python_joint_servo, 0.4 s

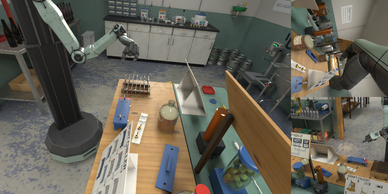R joints -55 16 112 -68 -90 6, 546 271 360, 46 -61 -65, 89 26 38, 47, tips 20 11 149, 19 101 150, 8 52 90, -13 48 79. Torso joints 758. Base. Camera 1215 -315 757, -52 61 -61, 71 70 9
arm.servo_j([-0.969, 0.287, 1.952, -1.190, -1.566, 0.103])
arm.gripper.move(0.047)
arm.move_thumb(0.020, 0.011, 0.149)
arm.move_index(0.019, 0.101, 0.150)
arm.move_middle(0.008, 0.052, 0.090)
arm.move_ring(-0.013, 0.048, 0.079)
torso.move(0.758)
base.move(0.000, 0.000, 0.000)

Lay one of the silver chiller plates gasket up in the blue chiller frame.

arm.servo_j([-0.969, 0.287, 1.954, -1.190, -1.566, 0.103])
arm.move_thumb(0.020, 0.010, 0.149)
arm.move_ring(-0.014, 0.048, 0.079)
base.move(0.020, 0.002, 0.201)
